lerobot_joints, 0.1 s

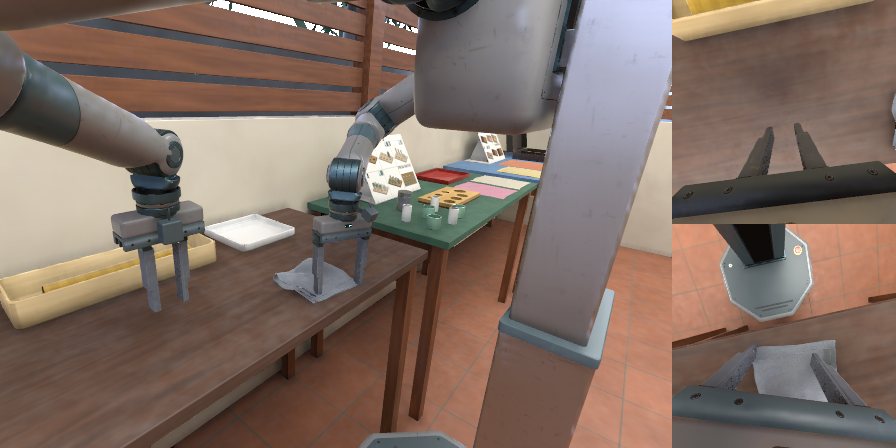R joints 62 9 -118 114 -131 75 -41, 315 26 15, 1 2 -100, 35 94 2, 100. L joints 59 68 -97 121 57 -65 60, 420 376 82, 4 -1 -100, -3 -100 0, 38. Torso joints 880. Base. Camera -155 619 430, 60 -73 -33, -76 -65 4
{"right_j1.pos": 61.7, "right_j2.pos": 8.6, "right_j3.pos": -118.4, "right_j4.pos": 114.1, "right_j5.pos": -131.1, "right_j6.pos": 74.8, "right_j7.pos": -41.5, "right_grip.pos": 78, "left_j1.pos": 59.0, "left_j2.pos": 67.6, "left_j3.pos": -97.3, "left_j4.pos": 120.6, "left_j5.pos": 57.2, "left_j6.pos": -65.0, "left_j7.pos": 59.7, "left_grip.pos": 30, "t1.pos": 879.9, "forward.pos": 0.0, "left.pos": 0.0, "turn_left.pos": 0.0}

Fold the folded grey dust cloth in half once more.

{"right_j1.pos": 62.7, "right_j2.pos": 8.7, "right_j3.pos": -117.7, "right_j4.pos": 115.8, "right_j5.pos": -130.3, "right_j6.pos": 75.8, "right_j7.pos": -40.9, "right_grip.pos": 78, "left_j1.pos": 59.0, "left_j2.pos": 67.7, "left_j3.pos": -97.3, "left_j4.pos": 120.7, "left_j5.pos": 57.3, "left_j6.pos": -65.0, "left_j7.pos": 59.7, "left_grip.pos": 30, "t1.pos": 879.7, "forward.pos": 0.1, "left.pos": 0.0, "turn_left.pos": 0.0}
